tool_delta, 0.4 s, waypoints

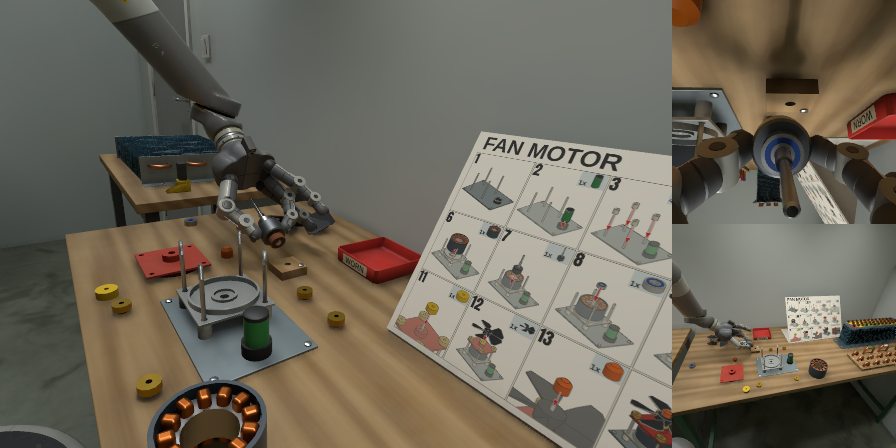R -105 236 646, 48 66 -58, 79 -6 60, 36, tips 0 -33 175, 30 95 176, 0 26 177, -30 94 176. Camera 1111, 2 33 94, 100 -5 0

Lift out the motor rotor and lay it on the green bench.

R503500501500497500485t500537484i500501500m500447469r500501500
